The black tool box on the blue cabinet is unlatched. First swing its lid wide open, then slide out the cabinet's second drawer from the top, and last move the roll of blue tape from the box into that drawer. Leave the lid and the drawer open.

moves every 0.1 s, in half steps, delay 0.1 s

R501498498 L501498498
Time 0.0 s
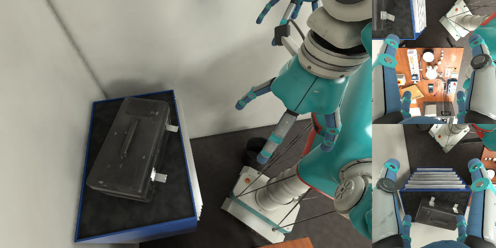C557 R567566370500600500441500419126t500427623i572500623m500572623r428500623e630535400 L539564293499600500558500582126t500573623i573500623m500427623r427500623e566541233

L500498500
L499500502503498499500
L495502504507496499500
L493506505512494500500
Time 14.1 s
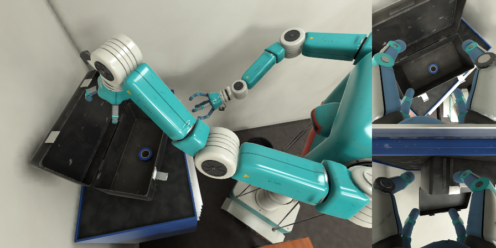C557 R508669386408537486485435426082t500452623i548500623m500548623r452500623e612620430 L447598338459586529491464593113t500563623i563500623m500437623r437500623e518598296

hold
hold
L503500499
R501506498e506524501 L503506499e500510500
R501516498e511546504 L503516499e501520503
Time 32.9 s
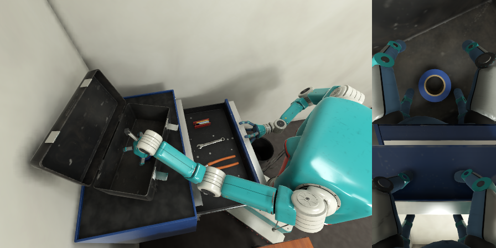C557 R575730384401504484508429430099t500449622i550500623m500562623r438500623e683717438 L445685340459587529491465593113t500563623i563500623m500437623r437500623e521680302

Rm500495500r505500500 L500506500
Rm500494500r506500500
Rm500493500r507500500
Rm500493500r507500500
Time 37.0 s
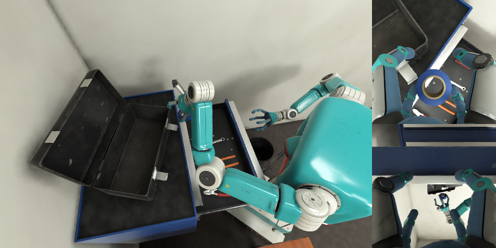C557 R597730406401504484509429430088t500449623i551500623m500551623r449500623e708697445 L493657374465587534506465594083t500548623i547500623m500451623r451500624e520662306

L556574544500506500500m500510499
L548582538502506501500
L540588531503504499500r510500499
L536592529501504498500
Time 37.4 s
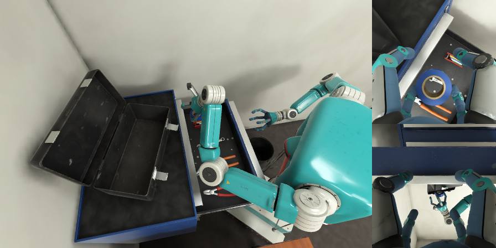C557 R597730406401504484509429430088t500449623i551500623m500551623r449500623e708697445 L505674385466587536511465593083t500548623i547500623m500451623r451500623e524674311

L535592528500504500500
L535594528500504500500m500511499r511500499e534566505
L534594526500504500500e542570507
L530586524e548568508
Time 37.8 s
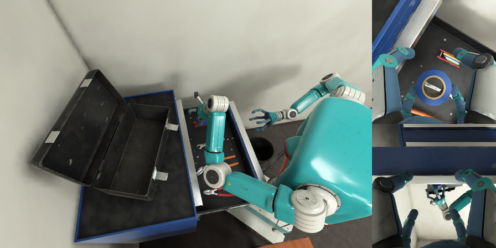C557 R597730406401504484509429430088t500449623i551500623m500551623r449500623e708697445 L512693391467587537513465593083t500548623i547500623m500451623r451500623e530689311

L523562520500502500500e544554511
L517538511r511500499e533536507
L507516504m500512499e515516501
hold
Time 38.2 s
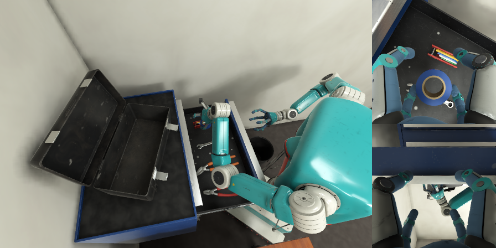C557 R597730406401504484509429430088t500449623i551500623m500551623r449500623e708697445 L518711396468587538515465592083t500548623i547500623m500451623r451500623e539700314

Lr512500499
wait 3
L500496500
Lm500513499r513500499
L500496500
hold
L501496498
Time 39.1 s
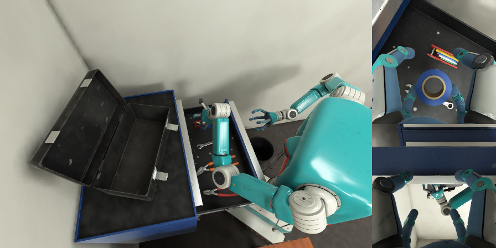C557 R597730406401504484509429430088t500449623i551500623m500551623r449500623e708697445 L518711396468587538515465592083t500548623i547500623m500452623r451500623e539700314

L501498498
L501516498e511516497
L501540498m500514499r514500499e526534494
L502560501e541546493
L502568501e550550493
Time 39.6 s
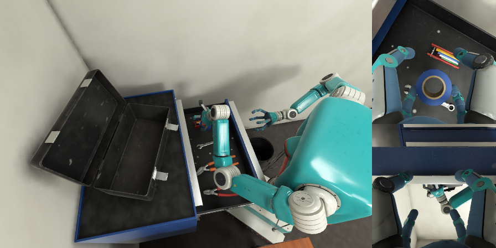C557 R597730406401504484509429430088t500449623i551500623m500551623r449500623e708697445 L518714396468587538515465592083t500548623i547500623m500452623r451500623e542704313

L501568498e553548495
L501562498e552542497
L500550500e537528495
L500538500
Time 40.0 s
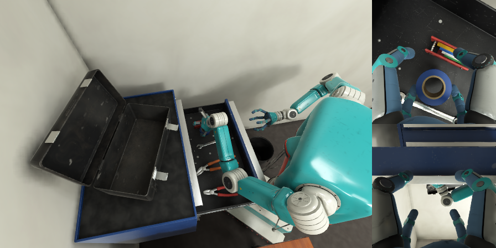C557 R597730406401504484509429430088t500449623i551500623m500551623r449500623e708697445 L518731396469587538515465592083t500548623i547500623m500452623r452500623e553714313

L501528498m500515499r515500499
L503518499
hold
hold
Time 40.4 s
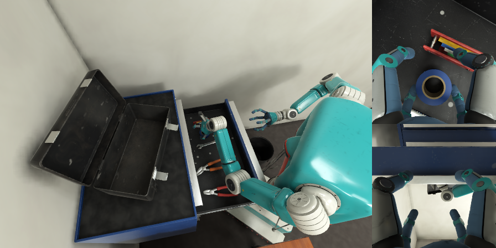C557 R597730406401504484509429430088t500449623i551500623m500551623r449500623e708697445 L518738396468587538515465592083t500548623i547500623m500452623r452500623e556717311

L500498500
hold
hold
Lt500504500i505500500m500511499r511500499
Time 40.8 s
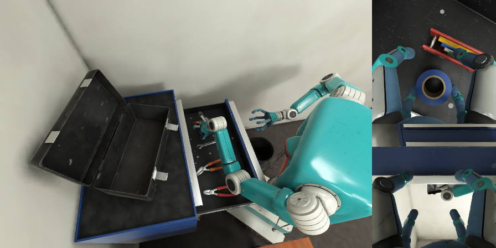C557 R597730406401504484509429430088t500449623i551500623m500551623r449500623e708697445 L518739396468587538515465592083t500548623i547500623m500452623r452500623e556717311

L501496498t500513500i513500500m500501501r501500501
Lt500513500i513500500m500497502r497500502
Lm500495502r495500502
Lt500504500m500495501r494500501
Li502500500m500493499r492500499
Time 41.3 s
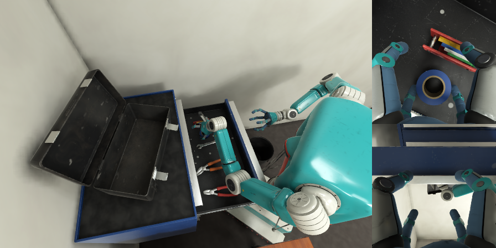C557 R597730406401504484509429430088t500449623i551500623m500551623r449500623e708697445 L518738396468587538515465592099t500560623i560500623m500448625r448500625e556717311

Lm500493498r492500498
Lm500494498
Lm500496499
hold
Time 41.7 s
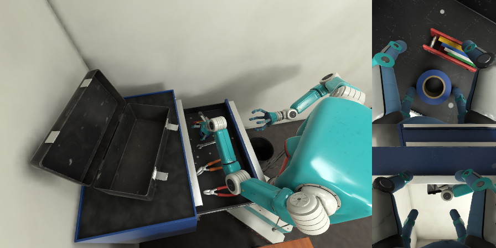C557 R597730406401504484509429430088t500449623i551500623m500551623r449500623e708697445 L518738396468587538515465592108t500562623i562500623m500440624r440500624e556717311

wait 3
Lm500498500
L500496500
L500486500
L503472499502500501500
L504454500m500501500
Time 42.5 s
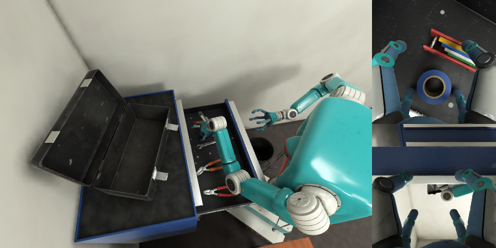C557 R597730406401504484509429430088t500449623i551500623m500551623r449500623e708697445 L518737396468587538515465593111t500562623i562500623m500438623r438500623e556716312

L504438500
L507418499e483472523
L512404500e480464528
L513398501e482458533
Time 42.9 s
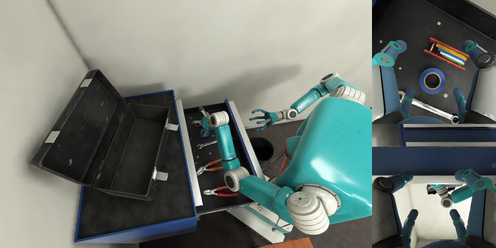C557 R597730406401504484509429430088t500449623i551500623m500551623r449500623e708697445 L519724396468587539515464592110t500562623i562500623m500438623r438500623e554713315

L513400501e485454535
L511420501e489462528
L509446500
L504472500
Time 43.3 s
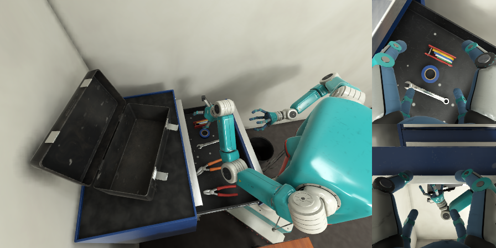C557 R597730406401504484509429430088t500449623i551500623m500551623r449500623e708697445 L522704397468586539515464592110t500562623i562500623m500438623r438500623e550703322

hold
hold
L501498498
hold
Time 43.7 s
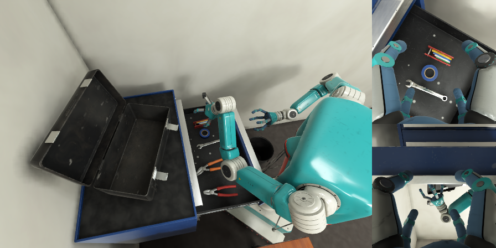C557 R597730406401504484509429430088t500449623i551500623m500551623r449500623e708697445 L522701397468587539515464592110t500562623i562500623m500438623r438500623e550702323

hold
hold
hold
hold
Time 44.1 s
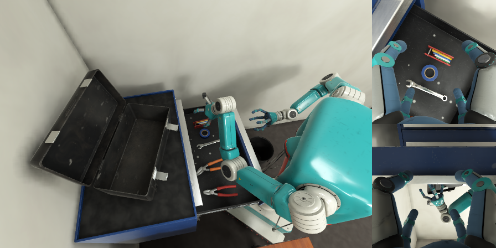C557 R597730406401504484509429430088t500449623i551500623m500551623r449500623e708697445 L522701397468587539515464592110t500562623i562500623m500438623r438500623e550702323

hold
hold
hold
hold
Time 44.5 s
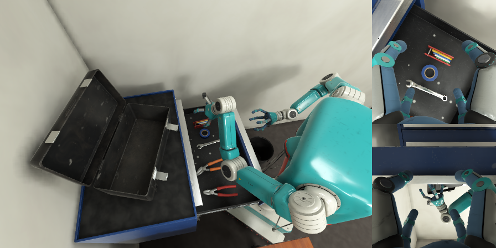C557 R597730406401504484509429430088t500449623i551500623m500551623r449500623e708697445 L522701397468587539515464592110t500562623i562500623m500438623r438500623e550702323

done
